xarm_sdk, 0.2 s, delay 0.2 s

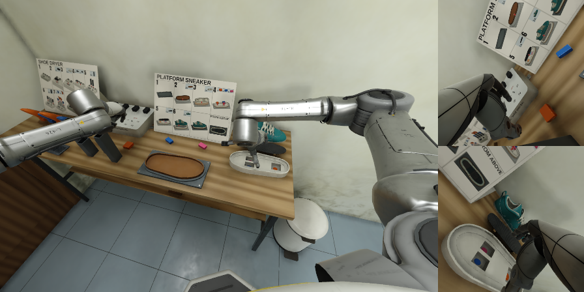R 559 -289 82, -17 -31 -94, 86 -50 1, 104, tips 8 -16 129, 25 119 131, 7 119 132, -11 120 127. L 817 298 141, 22 37 -90, -86 51 0, 35, tips 13 -15 134, 16 -86 135, 7 -47 80, -11 -44 71. Base. Camera 135 -18 631, 67 -16 -73, -23 -97 0
right.set_servo_cartesian([559.0, -289.4, 82.2, 179.4, 20.7, 59.5])
right.set_gripper_position(850)
right.move_thumb(8.1, -16.4, 129.4)
right.move_index(24.9, 119.0, 131.0)
right.move_middle(6.5, 119.4, 131.7)
right.move_ring(-11.4, 120.2, 127.5)
left.set_servo_cartesian([817.1, 297.9, 140.7, -179.8, 25.9, -120.4])
left.set_gripper_position(289)
left.move_thumb(12.8, -15.4, 133.9)
left.move_index(15.9, -86.2, 135.2)
left.move_middle(6.6, -47.4, 79.9)
left.move_ring(-10.8, -43.5, 71.3)
base.move(0.0, 0.0, 0.0)

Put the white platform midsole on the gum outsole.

right.set_servo_cartesian([555.6, -285.0, 72.0, 180.1, 22.0, 60.2])
right.move_thumb(8.3, -17.0, 129.4)
right.move_index(24.9, 119.4, 131.4)
right.move_middle(6.5, 119.5, 131.7)
left.set_servo_cartesian([816.9, 297.4, 141.0, -179.8, 25.9, -120.4])
left.set_gripper_position(288)
left.move_thumb(13.2, -15.0, 133.9)
left.move_index(16.4, -86.9, 134.7)
left.move_middle(6.6, -47.4, 80.0)
left.move_ring(-10.8, -43.5, 72.1)
base.move(0.0, -0.1, 0.0)
